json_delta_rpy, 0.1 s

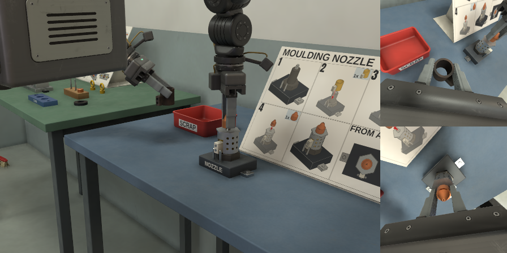R 526 -59 116, 0 0 -100, -63 -78 0, 28. L 568 178 148, 45 -65 -62, -82 -57 0, 38. Base. Camera -269 -645 395, 72 64 -28, 66 -75 -1

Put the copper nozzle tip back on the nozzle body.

{"right": {"rotation": {"roll": 0.0, "pitch": 0.0, "yaw": -11.9}, "grip": 0.00}, "left": {"grip": 0.00}}
